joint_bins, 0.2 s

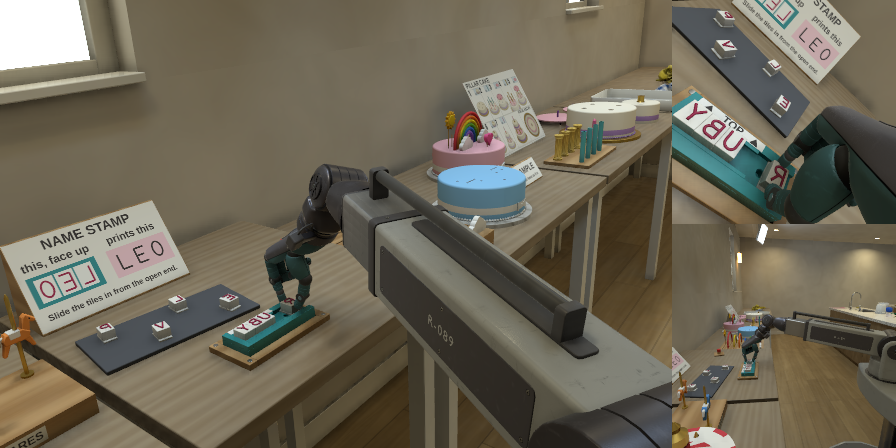R joints 22 96 79 18 -64 -32, 671 -184 904, -1 -1 -100, 99 11 -1, 4, tips 15 31 121, 16 66 122, 7 33 70, -8 29 65, -17 31 57. Torso joints 548. Base. Camera -41 364 1358, 69 -64 -34, -70 -71 -6

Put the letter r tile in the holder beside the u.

125 127 122 128 131 130 0 128 128 128 128 128 128 128 128 128 128 128 128 128 128 128 128 128 128 128
